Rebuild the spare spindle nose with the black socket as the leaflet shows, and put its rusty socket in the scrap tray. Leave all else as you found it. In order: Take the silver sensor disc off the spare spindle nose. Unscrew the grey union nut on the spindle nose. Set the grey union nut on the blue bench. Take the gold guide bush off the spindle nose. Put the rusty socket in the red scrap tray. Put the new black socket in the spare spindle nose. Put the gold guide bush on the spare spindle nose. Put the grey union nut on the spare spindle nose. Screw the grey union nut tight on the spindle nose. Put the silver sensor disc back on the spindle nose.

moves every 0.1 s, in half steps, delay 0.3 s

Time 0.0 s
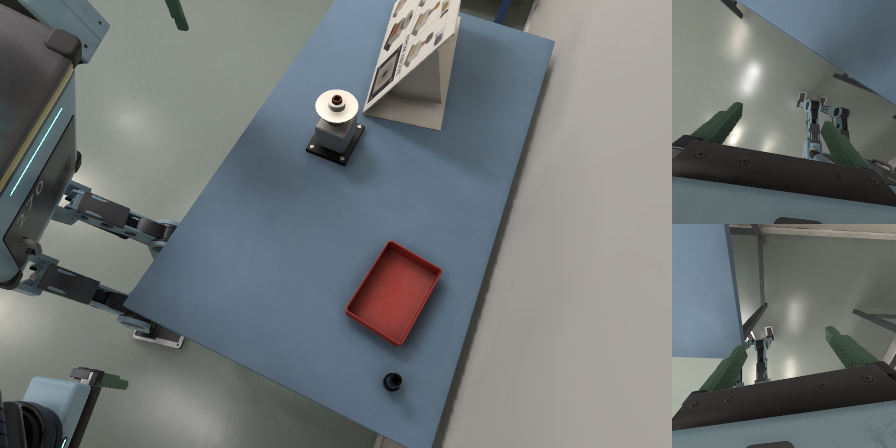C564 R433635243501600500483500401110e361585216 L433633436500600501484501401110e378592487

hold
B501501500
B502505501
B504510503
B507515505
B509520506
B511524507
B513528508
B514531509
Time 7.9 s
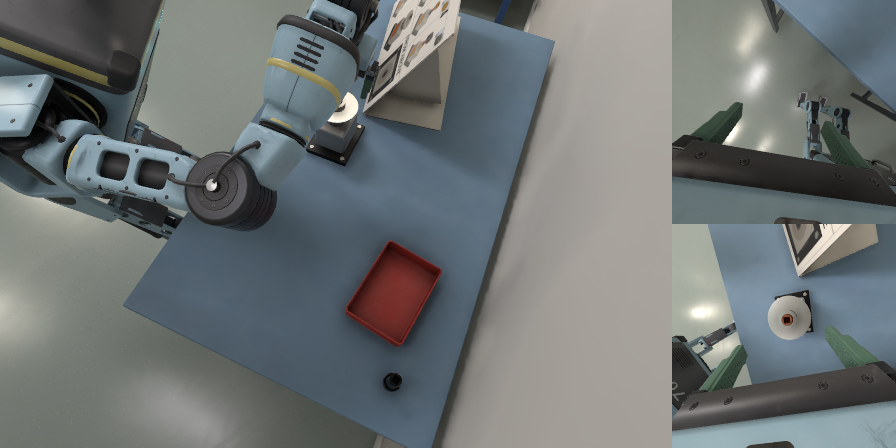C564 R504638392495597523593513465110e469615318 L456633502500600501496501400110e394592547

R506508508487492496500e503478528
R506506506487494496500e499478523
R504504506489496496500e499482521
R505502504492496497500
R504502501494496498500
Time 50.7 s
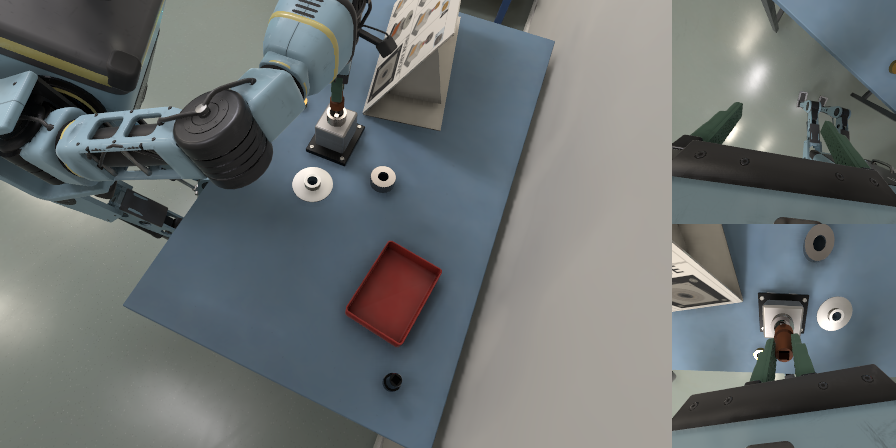C564 R506649395500600500484500401022e469601328 L456633502500600501496501400110e394592547

R522518396500512500500e476516427
R523520392500512500500e475518430
R523520392498512499500e471514435
R521520393498514499500
R521518393500514500500
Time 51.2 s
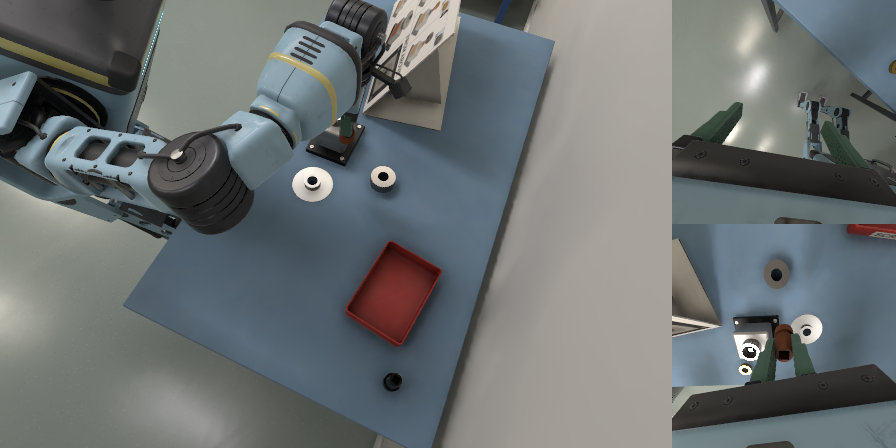C564 R511650371500600500475500403022e464602312 L456633502500600501496501400110e394592547

R523518394500512500500
R523520394500512500500e472514457
R523520394500514500500
R523518394498514499500
R521518393498512499500
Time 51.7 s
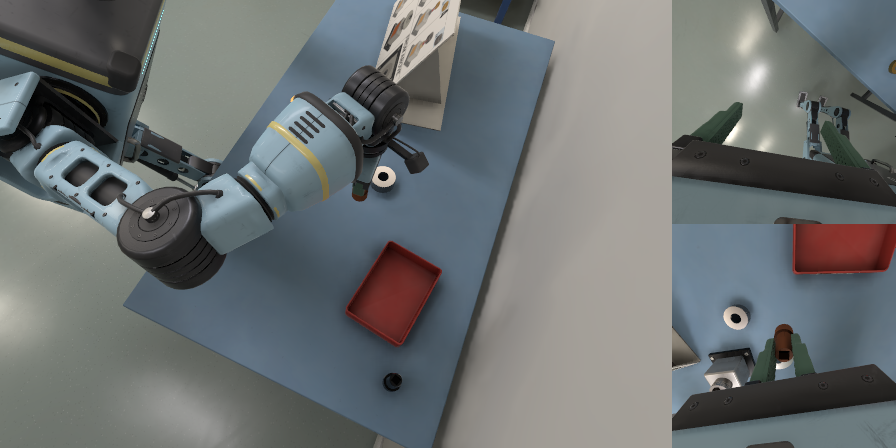C564 R517655342500600500463500407022e456607296 L456633502500600501496501400110e394592547

R523518394500512500500
R521522398500512500500e488510485
R519526411498510499500
R513526437498508499500
R506528468
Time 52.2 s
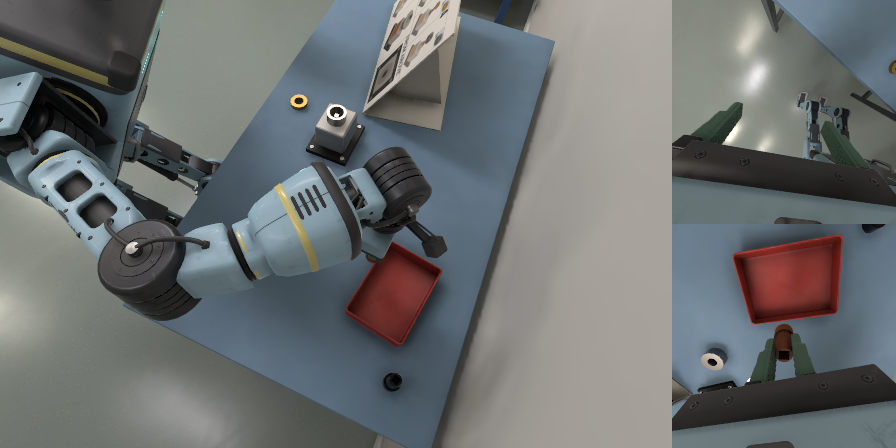C564 R523660313500600501452500412022e450612288 L456633502500600501496501400110e394592547

R503524491
hold
R500500500
hold
hold
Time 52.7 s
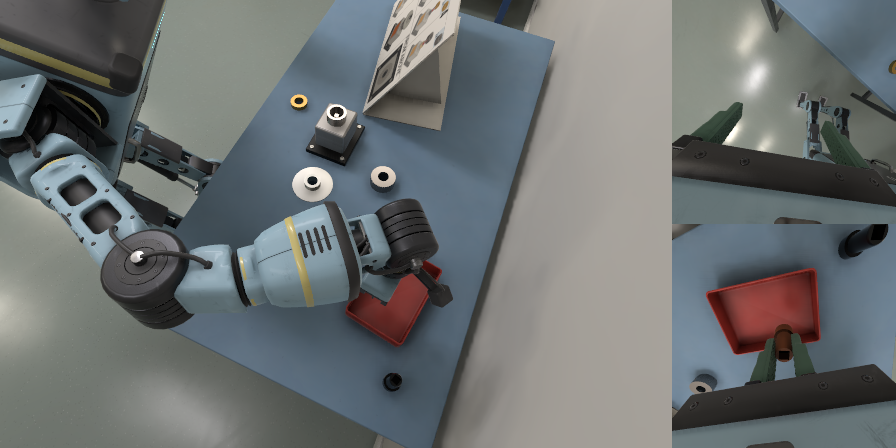C564 R526668302500600500448500414022e450615287 L456633502500600501496501400110e394593547

R500494500
hold
R499512502
R499534502
R500550500
R501550498
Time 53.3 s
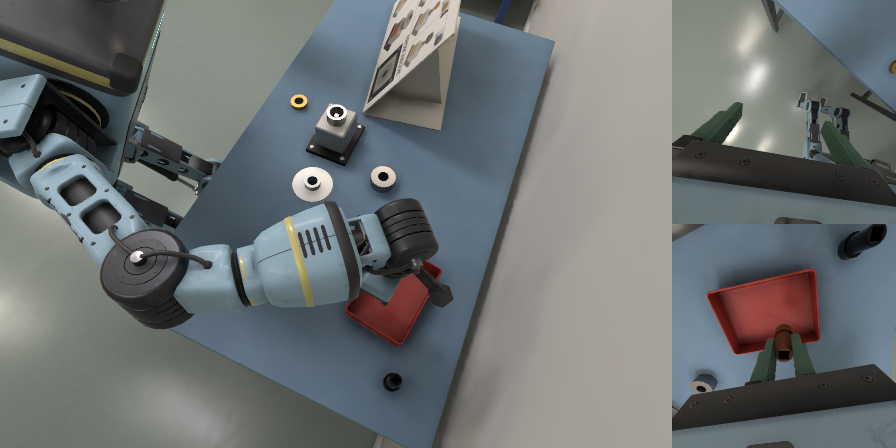C564 R526667302500600500448500414022e450615287 L456633502500600501496501400110e394593547

R500538500
R500522500
hold
hold
hold
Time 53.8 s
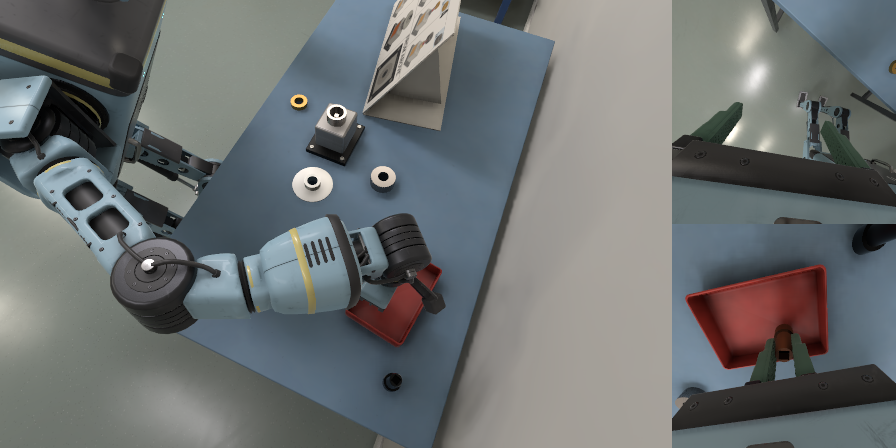C564 R526678302500600500449500414022e450620286 L456633502500600501496501400110e394593547

R500502500500500500510
R500500500500500500514
hold
R500496500
R500488500e497486501
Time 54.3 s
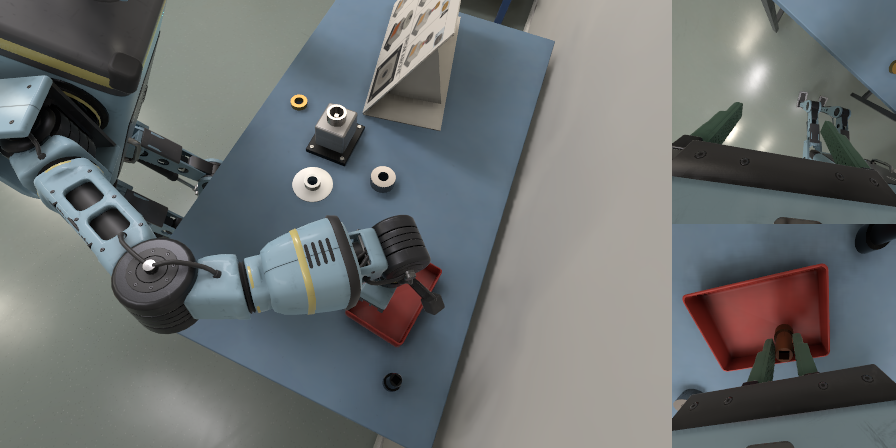C564 R526679302500600500449500414033e450620286 L456633502500600501496501400110e394593547

R500474500
R501454496
R501444485498500499508
R505448460497500495500
R506468432496500492500
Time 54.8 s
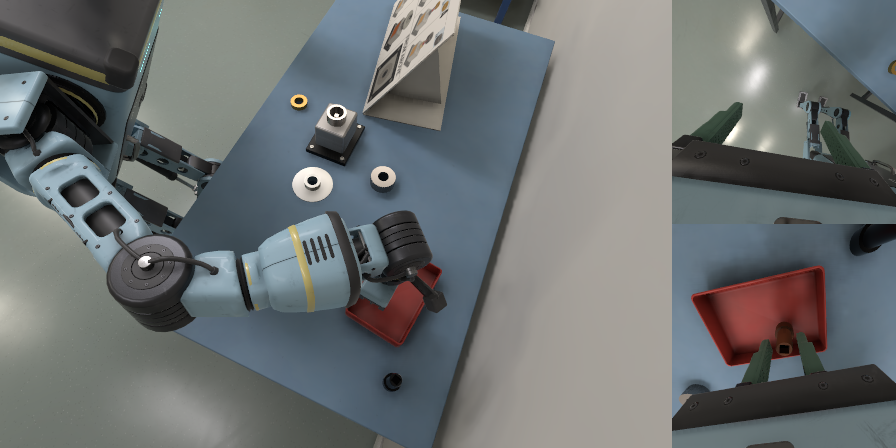C564 R526675302500600500449500414036e450618286 L456633502500600501496501400110e394592547

R509484410496500492500
R512490401494500492500
R513492397493500489500
R512494401493500489500e497498501
R509502415494500492500e503496503
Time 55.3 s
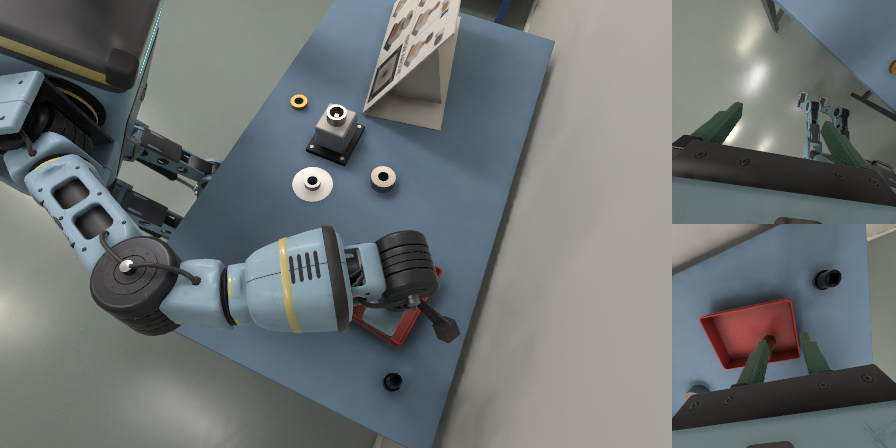C564 R527665286505600497448500414044e447615284 L456633502500600501496501400110e394592547

R508508433496500494500e506504506
R507514460497500495500e504510501
R501528484
R501514496
hold
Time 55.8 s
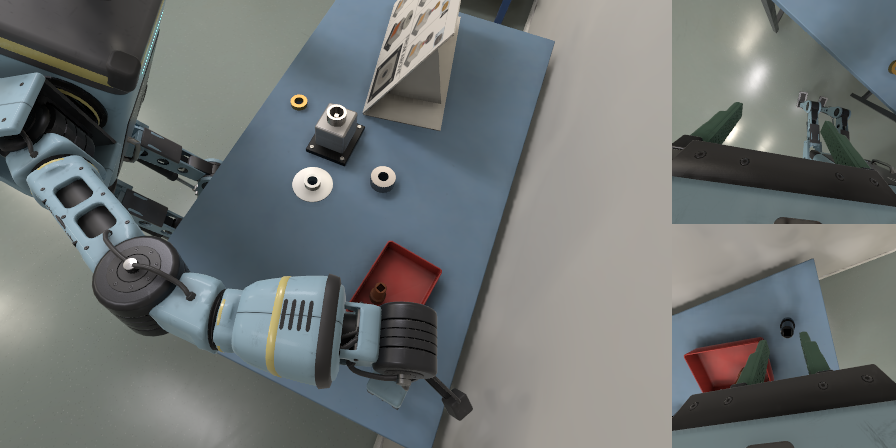C564 R530665263512599493449500414044e448616284 L456633502500600501496501400110e394592547

R500500500
hold
R500502500
R501510503
R501522503
R501538503
R499546502
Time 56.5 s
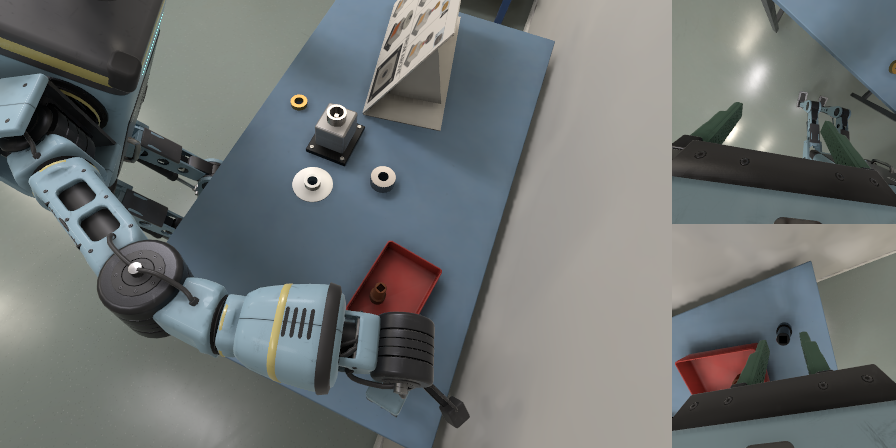C564 R530668262513599493449500414044e448618284 L456633502500600501496501400110e394592547

R499542502
R500530500
R500516500
hold
hold
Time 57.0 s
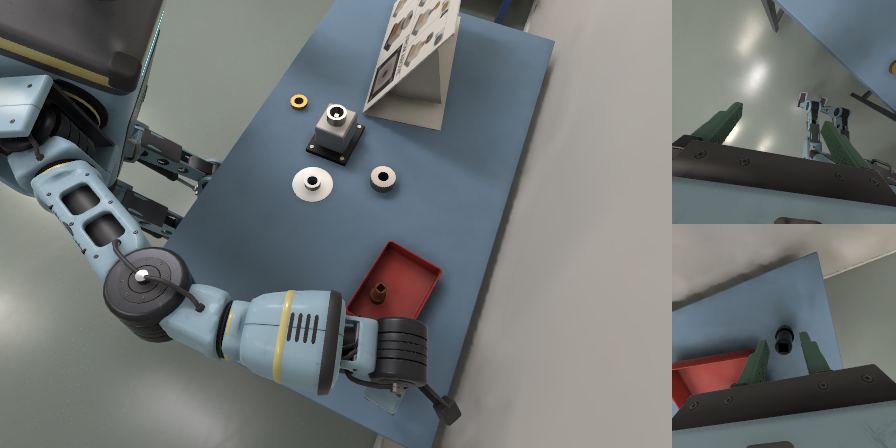C564 R530677263513599493448500414044e447622283 L456633502500600501496501400110e394592547

R500500500500500500488
hold
hold
hold
R500500500500500500484
